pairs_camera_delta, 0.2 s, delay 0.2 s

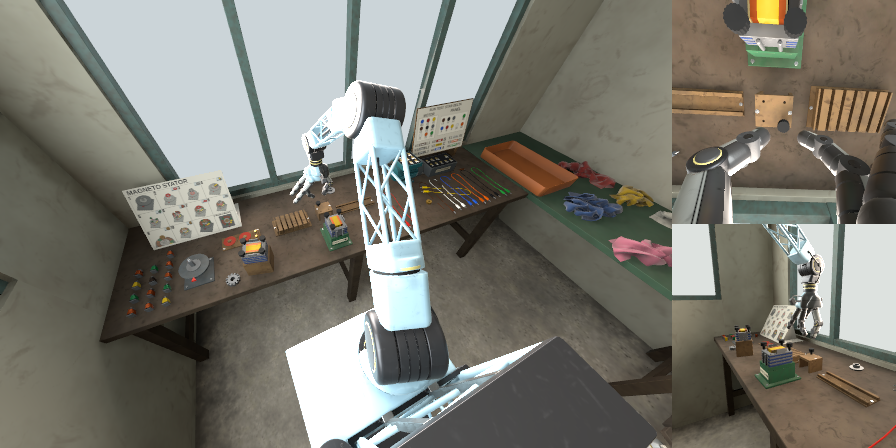R -90 -157 1138, 0 66 75, -93 28 -25, 36, tips 0 -31 176, 30 124 157, 0 28 178, -30 125 157. Camera 925, 0 -65 -76

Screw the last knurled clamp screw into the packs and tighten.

position x=-5 y=+14 z=+40 rotation rx=+1.0 ry=+0.3 rz=+0.4 grip=+1 thumb thumb_x=+0 thumb_y=+0 thumb_z=+0 index index_x=+0 index_y=+0 index_z=+0 middle middle_x=+0 middle_y=-1 middle_z=+0 ring ring_x=+0 ring_y=+0 ring_z=+0
